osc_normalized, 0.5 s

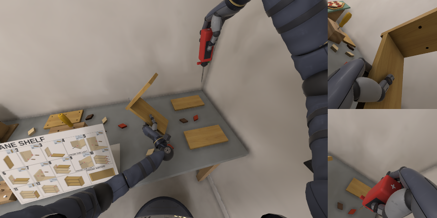R 608 -165 513, 0 0 -100, 98 21 0, 35, tips 19 25 124, 23 75 126, 5 75 124, -12 67 121, -28 71 109. L 569 74 121, 100 -7 -6, -8 -98 -19, 0, tips 42 -56 113, 17 -60 125, 5 -42 119, -12 -46 119, -27 -52 108. Base. Head 0 47. Camera 131 0 672, 68 0 -73, 0 -100 0

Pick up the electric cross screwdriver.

[0.000, 0.000, 0.000, 0.000, 0.000, 0.000, 0.59, 0.000, 0.000, 0.000, 0.000, 0.000, 0.000, 0.000, 0.000, 0.000, 0.000, 0.000, 0.000, 0.000, 0.000, 0.000, 0.080, 0.055, 0.032, 0.355, 0.042, 0.016, 1.00, 0.001, -0.005, -0.009, 0.000, 0.000, 0.000, 0.000, 0.000, 0.000, 0.000, 0.000, 0.000, 0.000, 0.000, 0.000, 0.000, 0.000, 0.000, 0.000, 0.000]
